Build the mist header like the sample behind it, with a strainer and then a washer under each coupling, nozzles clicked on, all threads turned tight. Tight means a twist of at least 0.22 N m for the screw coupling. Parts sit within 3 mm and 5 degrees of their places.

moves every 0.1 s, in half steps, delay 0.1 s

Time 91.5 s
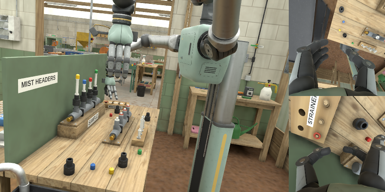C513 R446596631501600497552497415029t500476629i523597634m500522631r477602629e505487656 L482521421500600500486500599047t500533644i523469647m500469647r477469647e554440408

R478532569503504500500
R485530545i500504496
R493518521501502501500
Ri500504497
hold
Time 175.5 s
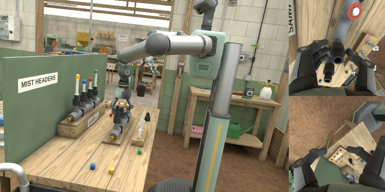C513 R513550698500600500570500428047t500467629i523603629m500531630r477603629e578467728 L479592530500600500599500513046t500533645i523469647m500469647r477470647e515495472

L507498499500514500500t500492500i500509500m500509500r500509500
L507498499500518500500t500489500i500511500m500511500r500511500
L507498499501526501500t500490500i500505500m500506500r500505500
L507500499501538501500t500498500i500505500m500501499r500505500
L506500497500564500500t500494498i500503499m500508497r500503499
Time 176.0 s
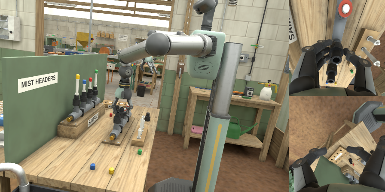C513 R513550698500600500570500428047t500467629i523603629m500531630r477603629e578467728 L480592530499600500600501491033t500524645i523479647m500473648r477480647e516495471

L501500496500590500500t500480491i500510496m500517494r500510496e496490504
L501500496500600500500t500468483i500516493m500525491r500516493
L501498496500602500500t500467482i500516494m500527491r500516494
L499498496500606500500t500467482i500514495m500531489e493488507
L497496497500606500500
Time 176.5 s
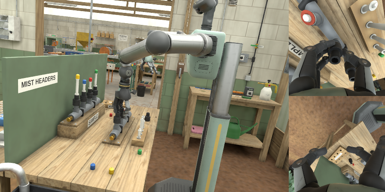C513 R513550698500600500570500428047t500467629i523603629m500531630r477603629e578466728 L480592529500600500553500415030t500520643i523487644m500473647r477489643e516492471

L497496497500604500500
L499498499500604500500
L499496499499604501500e487484513
L497496500499606501500
L497498500500606500500
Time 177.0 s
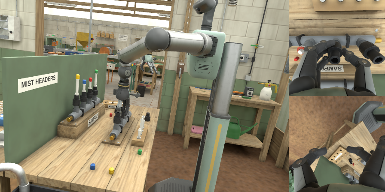C513 R513550698500600500570500428047t500467629i523603629m500531630r477603629e578466728 L479592529500600500459500409030t500520643i523487644m500472647r477489644e515489473

L499496501500604500500
L499496501499604501500e489482511
L499498501499606501500
L501496501499606501500
L501496501501604501500
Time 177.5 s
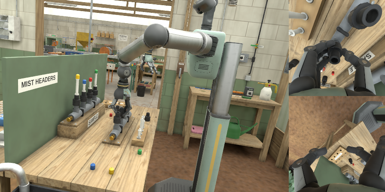C513 R513550699500600500570500428047t500467629i523603629m500531630r477603629e578466728 L478592530500600500402500483030t500520643i523486645m500472647r477490644e513486475

L501498501501606501500e494484508
L503498500501604501500
L504496501499606501500t500469483m500532488r500507497
L504496501500610503500
L504498499501610501500t500469484m500533488r500502499
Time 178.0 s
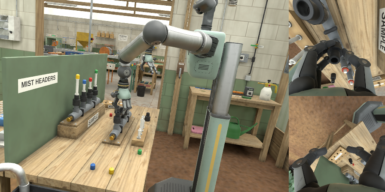C513 R513550699500600500570500428047t500467629i523603629m500531630r477603629e578466728 L479592531500600499430500571030t500519643i523486645m500471648r477497641e511483477

L506498497501608501500t500471485i500514494r500496502e500496500
L507498496500608500500m500535487r500490505
L506498494500610500500t500473486r500486506
L504500496503610500500t500474487m500533488e503508497
L503500494503610500500t500475488m500532489r500486506
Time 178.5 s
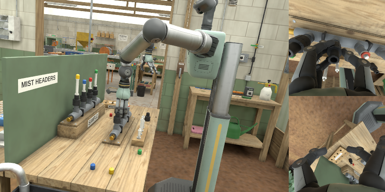C513 R513550699500600500570500428047t500467629i523603629m500531630r477603629e578466728 L480592531500600499520501598030t500518643i523484645m500471648r477499640e511482477

L501500493501610501500m500533487
L501500493501604501500m500533488r500491504
L499500499503566500500m500530489r500502498
Lt500472486i500515494m500530489r500510495
L501500499500508500500
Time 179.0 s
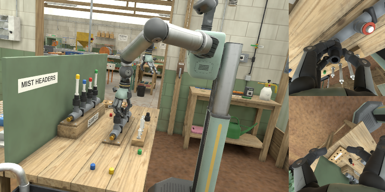C513 R513550698500600500570500428047t500467629i523603629m500531630r477603629e578467728 L480592530500600500576500565030t500520644i523485645m500472647r477492643e512480477

Lr500505497
Lt500478491i500511496m500524493r500503499
L499500499500502500500t500492498i500504499m500508499r500501500
L497500497t500501500i500499500m500499500r500499500
L496500496500500500500
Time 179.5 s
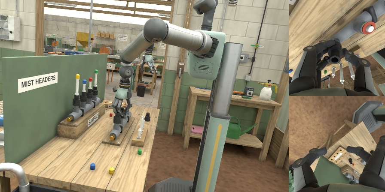C513 R513550698500600500570500428047t500467629i523603629m500531630r477603629e578467728 L480592530500600499576501565032t500522644i523485645m500472648r477492644e512480477

L494500494i500499500m500499500r500499500
L496498496501498501500t500499499i500499500m500499500r500498500
L496492496t500500499i500496500m500497500r500495500
L497470497500498500500t500505500i500490501m500494500r500486502
L500444497500496500500t500509500i500487501m500493499r500476502
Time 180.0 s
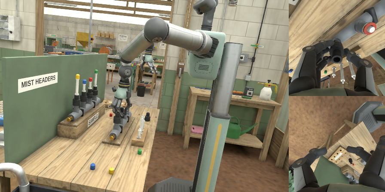C513 R513550698500600500570500428047t500467629i523603629m500531630r477603629e578467728 L479590530500600500576500566041t500528645i523481645m500469648r477487644e512479476

L504428501500484500500t500509500i500489501m500496499r500480502
L513426510500470500500t500505500i500493501m500499499r500488502
L529448536500448500500t500501500m500501499r500496501
L548476563499426499500i500498501m500502500e476490532
L559500580499420499500i500499500m500503500e463500548
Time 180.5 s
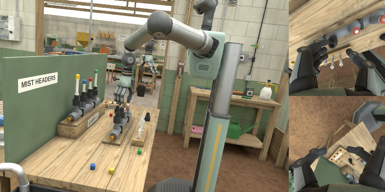C513 R513550698500600500570500428047t500467629i523603629m500531630r477603629e578466728 L485575537500600500545500589050t500534644i523470647m500466646r477468646e513473477

L563514587500422500500i500499500e458512558
L566524584500426500500
L566528584500428500500
L566532584500428500500
L563536581500428500500
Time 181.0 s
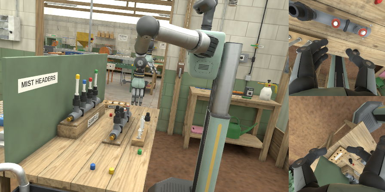C513 R513550698500600500570500428047t500467629i523603629m500531630r477603629e578466728 L501581561500600499478501598048t500534644i523469647m500468647r477468646e501479495

L562538580501428501500
L560540578501428501500
L560544578500424500500e479548599
L557548573500424500500e486528606
L546544558500432500500e492520583
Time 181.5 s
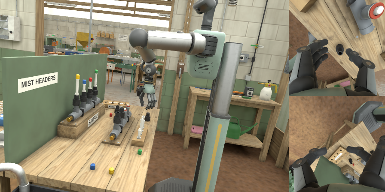C513 R513550699500600500570500428047t500467629i523603629m500531630r477603629e578466728 L517594583500600499421501561048t500534644i523469647m500468647r477468646e494491523

L529534538501444501500
L515518516501466501500
hold
hold
L501498499
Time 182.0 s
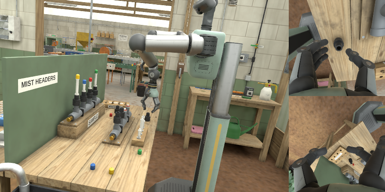C513 R513550698500600500570500428047t500467629i523603629m500531630r477603629e578466728 L521599589499600499408500538048t500534644i523469647m500468647r477468646e494495530

L501502501
L499522507501502499500
L497542511
L499556507501500499500
L501558501
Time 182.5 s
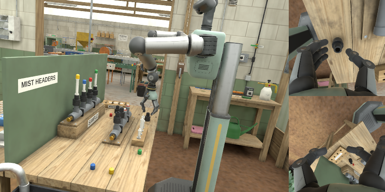C513 R513550699500600500570500428047t500467629i523603629m500531630r477603629e578466728 L520607591501600500408500539048t500534644i523469647m500468647r477468646e495501531

L501544499
L501528499
L503512497
hold
hold
